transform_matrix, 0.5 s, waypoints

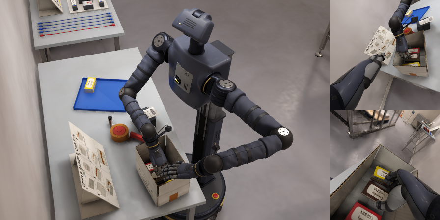R 356 158 146, -12 -11 -99, 15 98 -13, 58, tips 15 10 125, 21 83 126, 4 83 126, -13 83 122, -28 85 109. L 401 391 341, 0 0 -100, -50 87 0, 30, tips 55 -104 74, 27 -144 97, 4 -153 102, -17 -144 98, -40 -122 85. Base. Camera 1007 1023 1648, -43 -56 -71, -81 59 2
right matrix: -0.981 0.148 -0.124 0.356 0.163 0.980 -0.114 0.158 0.105 -0.133 -0.986 0.146; gripper: 0.058; thumb: 0.015 0.010 0.125; index: 0.021 0.083 0.126; middle: 0.004 0.083 0.126; ring: -0.013 0.083 0.122; little: -0.028 0.085 0.109
left matrix: -0.865 -0.501 -0.002 0.401 -0.501 0.865 -0.005 0.391 0.004 -0.003 -1.000 0.341; gripper: 0.030; thumb: 0.055 -0.104 0.074; index: 0.027 -0.144 0.097; middle: 0.004 -0.153 0.102; ring: -0.017 -0.144 0.098; little: -0.040 -0.122 0.085
base: 0.000 0.000 0.000

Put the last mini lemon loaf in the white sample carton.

right matrix: -0.951 0.274 -0.141 0.378 0.290 0.951 -0.106 0.140 0.105 -0.142 -0.984 0.247; thumb: 0.015 0.011 0.125
left matrix: -0.865 -0.502 -0.001 0.401 -0.502 0.865 0.004 0.391 -0.001 0.004 -1.000 0.341; thumb: 0.056 -0.105 0.075; middle: 0.004 -0.152 0.103; ring: -0.018 -0.145 0.098; little: -0.040 -0.123 0.085
